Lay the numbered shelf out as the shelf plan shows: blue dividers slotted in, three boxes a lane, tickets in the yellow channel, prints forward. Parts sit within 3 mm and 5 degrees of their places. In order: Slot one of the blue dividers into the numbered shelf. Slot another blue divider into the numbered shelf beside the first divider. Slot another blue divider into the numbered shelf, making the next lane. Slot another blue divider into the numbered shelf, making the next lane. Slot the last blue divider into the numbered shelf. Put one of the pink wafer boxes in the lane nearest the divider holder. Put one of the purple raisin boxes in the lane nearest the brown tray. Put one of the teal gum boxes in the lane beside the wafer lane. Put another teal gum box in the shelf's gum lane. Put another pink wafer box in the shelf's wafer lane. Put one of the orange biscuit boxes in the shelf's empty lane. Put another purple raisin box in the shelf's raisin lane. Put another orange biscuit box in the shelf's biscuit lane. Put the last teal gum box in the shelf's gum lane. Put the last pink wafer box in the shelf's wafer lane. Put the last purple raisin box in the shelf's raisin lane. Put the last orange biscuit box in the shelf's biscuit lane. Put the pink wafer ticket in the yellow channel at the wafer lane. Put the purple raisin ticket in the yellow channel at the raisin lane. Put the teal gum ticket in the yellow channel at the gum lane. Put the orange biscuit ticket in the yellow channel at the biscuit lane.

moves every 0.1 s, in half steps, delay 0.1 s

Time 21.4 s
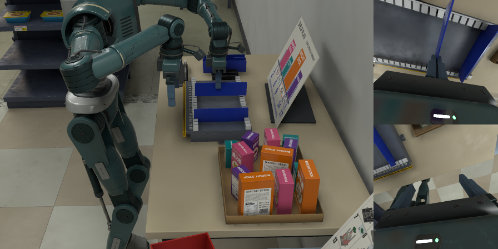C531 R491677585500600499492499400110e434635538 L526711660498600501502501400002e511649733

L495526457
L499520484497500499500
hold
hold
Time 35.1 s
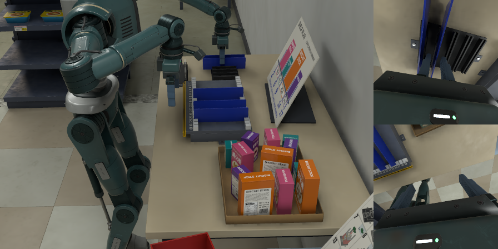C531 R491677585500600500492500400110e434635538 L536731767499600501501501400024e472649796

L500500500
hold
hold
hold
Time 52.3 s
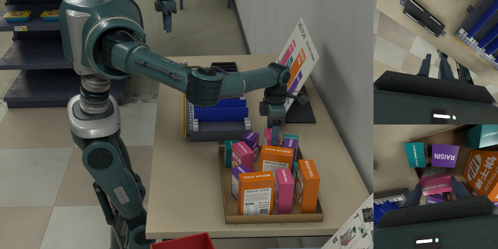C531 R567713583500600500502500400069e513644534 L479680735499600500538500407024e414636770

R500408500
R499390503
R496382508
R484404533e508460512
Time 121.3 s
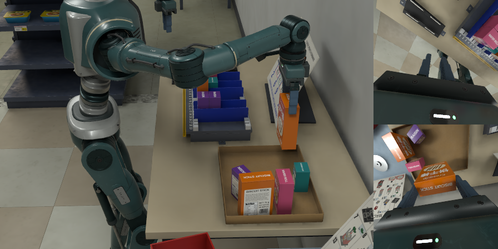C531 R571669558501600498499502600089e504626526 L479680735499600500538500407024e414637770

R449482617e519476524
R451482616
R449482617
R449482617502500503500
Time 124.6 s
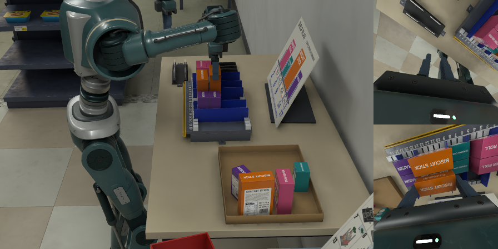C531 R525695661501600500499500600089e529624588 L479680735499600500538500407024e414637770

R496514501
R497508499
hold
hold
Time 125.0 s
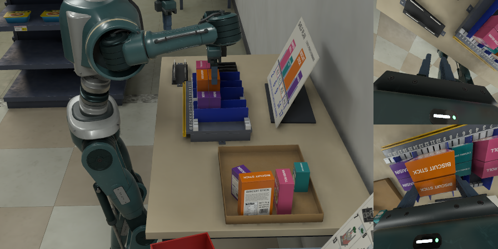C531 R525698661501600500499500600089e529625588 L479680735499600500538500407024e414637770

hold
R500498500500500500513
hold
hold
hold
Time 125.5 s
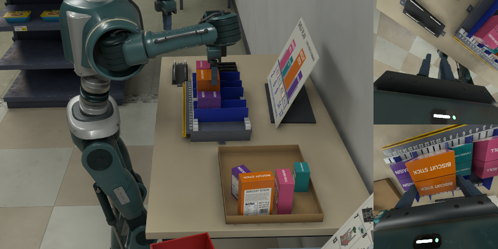C531 R525698661501600500499500600102e529625588 L479680735499600500538500407024e414637770

R500490500
R500470500
R502442496
R507414488
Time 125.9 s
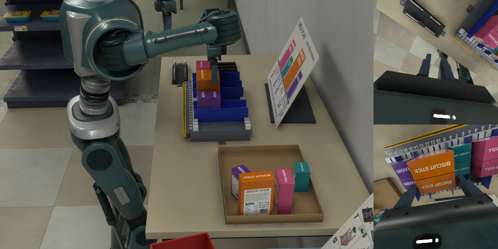C531 R525695661501600500499500600102e529624588 L479680735499600500538500407024e414637770

R521424464
R541468426e494482427
R555508399498502501500
R559526394
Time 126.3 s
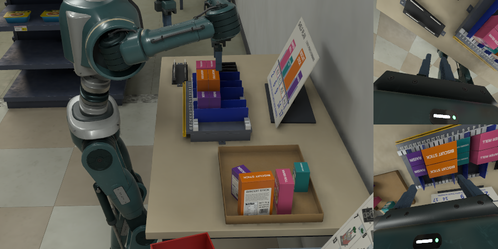C531 R529681652501600500499500600102e527617578 L479680735499600500538500407024e414637770

R557532396
R557532396
R557532396
R560530396500502500500
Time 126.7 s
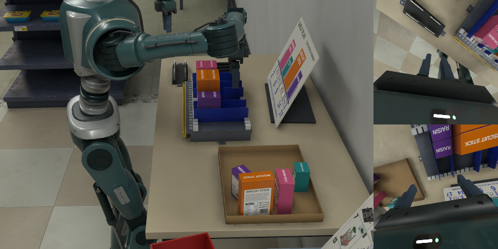C531 R542688629501600500500500600102e524622557 L479680735499600500538500407024e414637770

R560530396e469516434
R557532396
R558530397499502498500
R559532394
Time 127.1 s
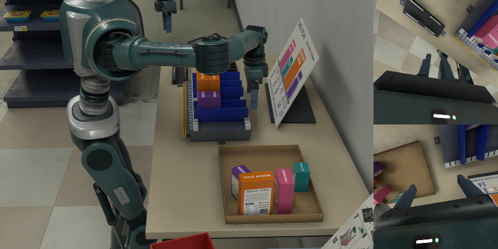C531 R555694606500600500500500600102e517627542 L479680735499600500538500407024e414637770

R559532394
R558530397
R558530397
R558530397499502498500e494508492
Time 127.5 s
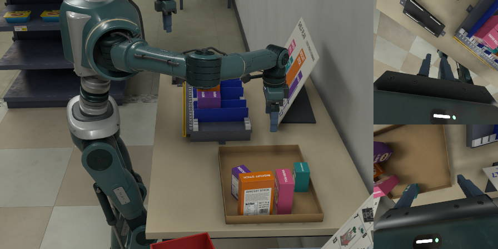C531 R568701582500600500501500600102e512632533 L479680735499600500538500407024e414637770

R558530397
R556528401
R547526417
R534518440
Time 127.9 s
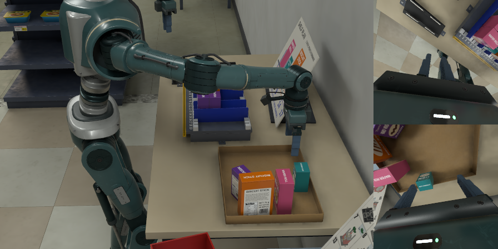C531 R580708559500600499502501600102e512635533 L479680735499600500538500407024e414637770

R521510466
R509504489
hold
R501500502500502500500
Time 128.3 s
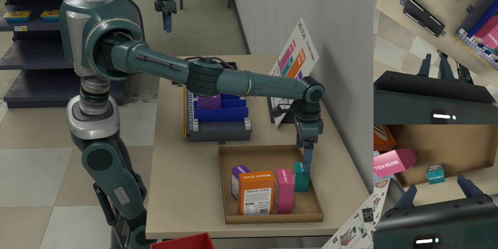C531 R585711550500600499502501600102e514637535 L479680735499600500538500407024e414637770

hold
hold
hold
R500514500500498500464
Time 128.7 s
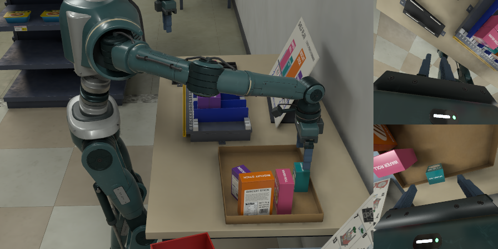C531 R585711551500600499503501600102e514637535 L479680735499600500538500407024e414637770

R499530498
R499542498
R500546500
R500540500
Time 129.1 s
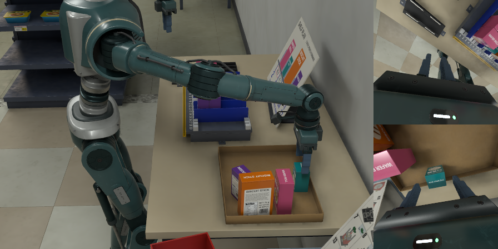C531 R585718550500600499502501600076e514640536 L479680735499600500538500407024e414637770

R500530500
R500516500
R500506500
hold
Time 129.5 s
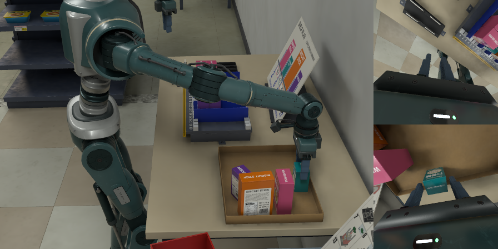C531 R585723550500600499502501600066e515643537 L479680735499600500537500407024e414637770

hold
R500500500500500500479
hold
hold
hold
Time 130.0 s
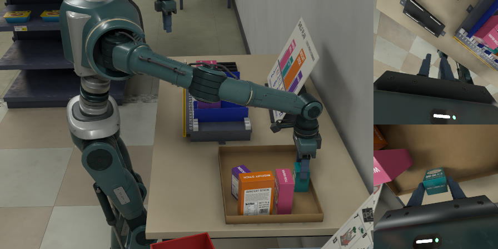C531 R585723550500600499502501600053e515643537 L479680735499600500538500407024e414637770

hold
hold
R500496500
R500480500
R500460500
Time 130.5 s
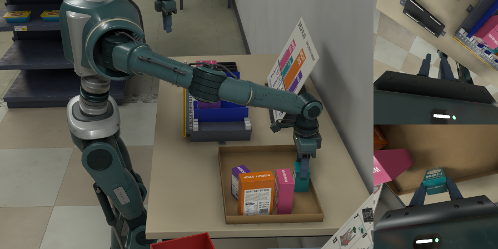C531 R585723550500600499502501600049e515643537 L479680735499600500538500407024e414637770

R500428500
R499404503
R492396517
R484406540e493456493
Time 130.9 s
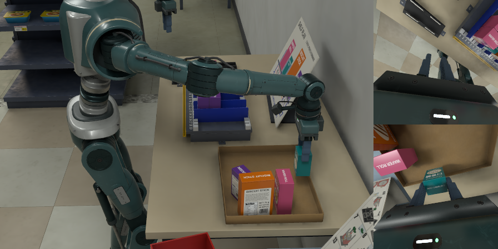C531 R585706551501600499502501600049e513637534 L479680735499600500538500407024e414637770

R472442572498498501500
R463480598
R459498610
R458500611
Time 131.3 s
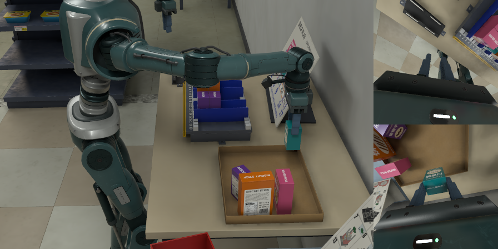C531 R578695568501600498501502600049e512630533 L479680735499600500538500407024e414637770

R458500611
R459502610
R459502610501498502500e528488544
R458500609e528488548
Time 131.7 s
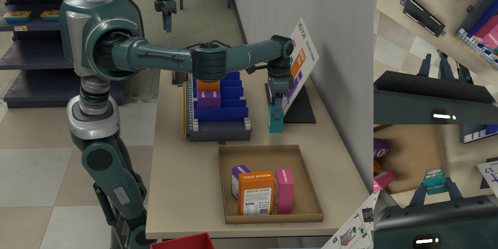C531 R569696593501600498501502600049e516629539 L479680735499600500538500407024e414637770

R456498610e530488557
R458502609
R459500610
R458500611
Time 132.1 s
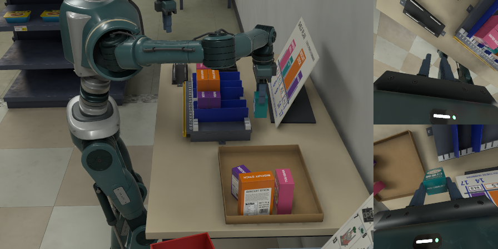C531 R560696617501600499501501600049e523627552 L479680735499600500538500407024e414637770

R458500609
R460502608501498502500
R459500610
R459500610
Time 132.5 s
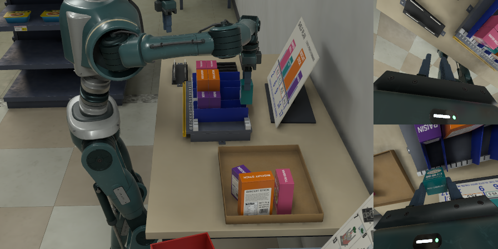C531 R551696642500600499500501600049e528627570 L479680735499600500538500407024e414637770

R458500609
R458500609e495496598
R461500606502498499500
R463500598
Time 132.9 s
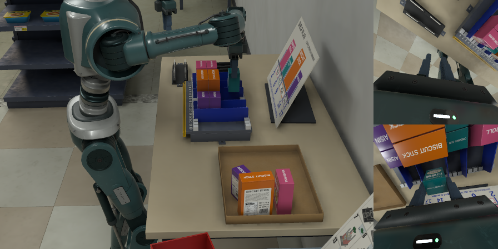C531 R542696666500600499499501600049e529627591 L479680735499600500538500407024e414637770

R472502575
R482500548
R491498523
hold
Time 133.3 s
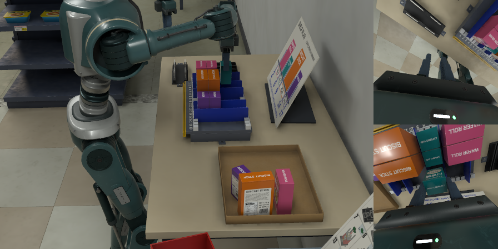C531 R536696681500600499499501600049e525628607 L479680735499600500537500407024e414637770

R500500500
hold
R500502500
R497510499
R494520499501500497500
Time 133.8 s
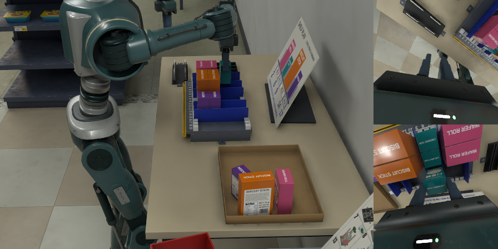C531 R536697681500600500499500600049e525628608 L479680735499600500538500407024e414637770

R494528499
R499534498
R500542500
R501548502
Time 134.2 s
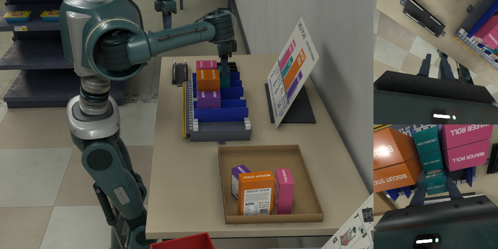C531 R535703681502600500499500600049e525631608 L479680735499600500538500407024e414637770

R498542501
R497532499
R496522501
R496516498
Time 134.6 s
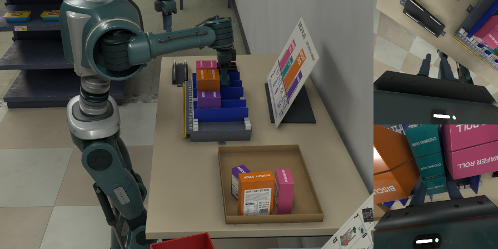C531 R535712681502600500499500600049e525636609 L479680735499600500538500407024e414637770

R497508499
hold
hold
hold
R500500500500500500537
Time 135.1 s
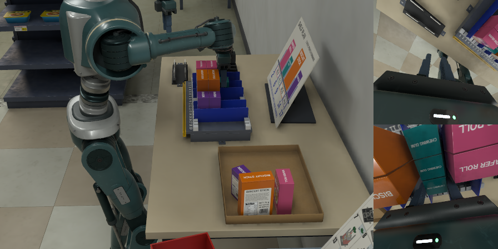C531 R534713681502600500499500600049e525637610 L479680735499600500538500407024e414637770

hold
hold
hold
hold
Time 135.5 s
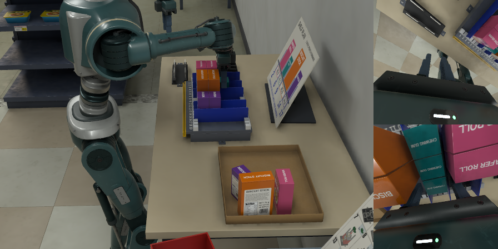C531 R534713681502600500499500600073e525637610 L479680735499600500538500407024e414637770

hold
hold
hold
R500490500
R500472500
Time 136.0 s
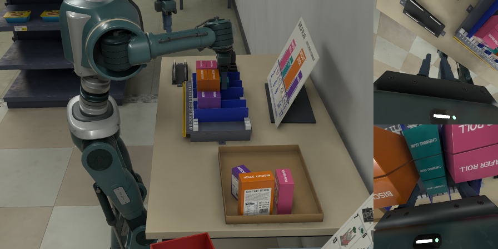C531 R534713681502600500499500600086e525637610 L479680735499600500538500407024e414637770

R503450486
R508430463
R516438431
R523470402
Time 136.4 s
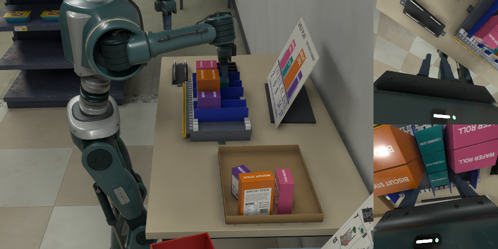C531 R535703677502600500499500600086e527631605 L479680735499600500537500407024e414637770

R524492387
R526498383
R525500381
R525500381
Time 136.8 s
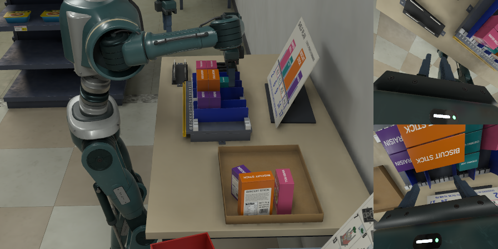C531 R540699654502600500499500600086e529627581 L479680735499600500537500407024e414637770

R528498381e479494395
R527500384e472492403
R526500383
R525498381498500501500
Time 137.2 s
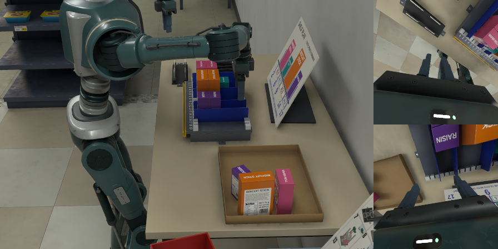C531 R546698628502600500499500600086e525626558 L479680735499600500538500407024e414637770

R526498383
R527498384
R526498383
R526498383
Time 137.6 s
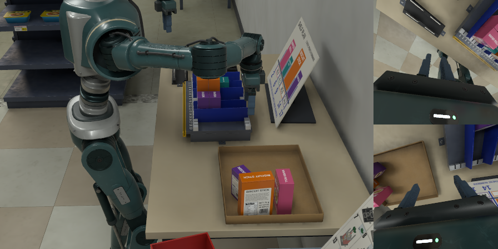C531 R552698602501600500499500600086e515628538 L479680735499600500538500407024e414637770

R526500383e451508446
R528498381e449506450
R527498384e456510460
R527498384
